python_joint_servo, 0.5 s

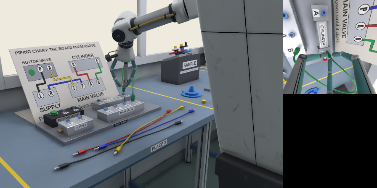R joints 88 38 -108 65 73 -60 67, 804 -409 891, 35 -20 -92, 78 -47 40, 18, tips 0 -15 199, 14 8 200, -14 8 199. Torso joints 386. Base. Camera -70 268 1187, 71 -64 -29, -67 -75 1
arm.servo_j([1.540, 0.666, -1.882, 1.136, 1.276, -1.039, 1.173])
arm.gripper.move(0.018)
arm.move_thumb(0.000, -0.015, 0.199)
arm.move_index(0.014, 0.008, 0.200)
arm.move_middle(-0.014, 0.008, 0.199)
torso.move(0.386)
base.move(0.000, 0.000, 0.000)

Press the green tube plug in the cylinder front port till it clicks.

arm.servo_j([1.541, 0.657, -1.880, 1.119, 1.293, -1.050, 1.155])
arm.gripper.move(0.011)
arm.move_thumb(0.000, -0.011, 0.199)
arm.move_index(0.009, 0.005, 0.200)
arm.move_middle(-0.010, 0.006, 0.199)
